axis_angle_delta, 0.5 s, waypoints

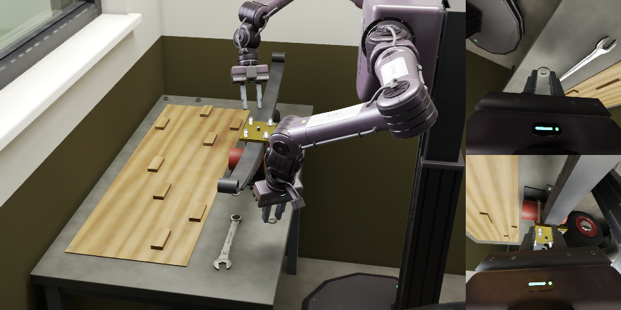R 446 -93 190, -17 50 -85, -94 -33 -1, 33. L 321 341 86, 17 -26 -95, 85 52 0, 24. Base. Camera 153 1669 988, 17 -86 -48, -98 -19 -1

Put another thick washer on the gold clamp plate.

right position: 3.4 -4.7 -7.1; rotation: -0.09 -0.06 0.99 34.8
left position: 0.3 -9.8 5.9; rotation: 0.00 0.01 -1.00 21.5; gripper: 0.0
base: 0.0 0.0 0.0
